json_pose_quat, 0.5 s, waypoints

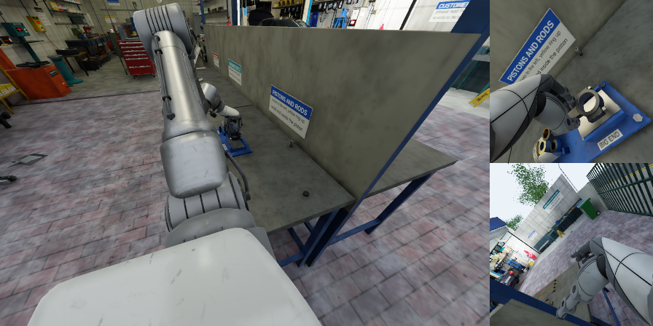R 582 37 498, 32 92 -22, 93 -35 -11, 104, tips 9 -10 133, 25 112 135, 7 113 135, -11 113 131. L 270 840 95, 1 17 -99, -100 2 0, 17, tips 16 -33 134, 26 -66 136, 6 -65 135, -11 -47 60. Base. Head 71 40. Camera 81 83 535, 24 72 -65, 95 -32 0
{"right": {"position": [0.582, 0.037, 0.498], "rotation": [0.389, -0.661, -0.417, -0.488], "gripper": 0.104, "thumb": [0.009, -0.010, 0.133], "index": [0.025, 0.112, 0.135], "middle": [0.007, 0.113, 0.135], "ring": [-0.011, 0.113, 0.131]}, "left": {"position": [0.270, 0.840, 0.095], "rotation": [0.061, -0.697, 0.713, 0.058], "gripper": 0.017, "thumb": [0.016, -0.033, 0.134], "index": [0.026, -0.066, 0.136], "middle": [0.006, -0.065, 0.135], "ring": [-0.011, -0.047, 0.060]}, "base": [0.000, 0.000, 0.000], "head": [1.244, 0.706]}

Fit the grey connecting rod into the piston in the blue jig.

{"right": {"rotation": [0.390, -0.660, -0.417, -0.488]}, "left": {"position": [0.273, 0.851, 0.073], "rotation": [0.062, -0.715, 0.694, 0.062], "gripper": 0.002, "thumb": [0.015, -0.054, 0.127], "index": [0.024, -0.054, 0.132], "middle": [0.006, -0.056, 0.131]}, "base": [0.000, 0.000, -0.001], "head": [1.242, 0.706]}
